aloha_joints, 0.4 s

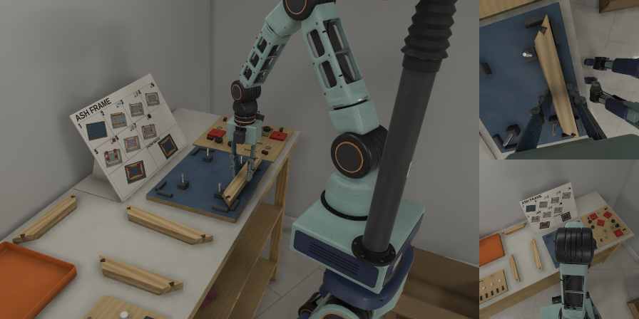R joints 10 28 -3 121 3 31 -122, 426 -89 55, -1 0 -100, -96 -28 0, 35. Torso joints 402. Base. Camera -246 847 772, 51 -70 -50, -79 -61 4
[0.172, 0.495, -0.058, 2.116, 0.060, 0.538, -2.132, 0.26, 0.402, 0.000, 0.000, 0.000]

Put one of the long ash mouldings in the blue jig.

[0.178, 0.523, -0.053, 2.118, 0.062, 0.506, -2.133, 0.20, 0.402, 0.000, 0.000, 0.000]
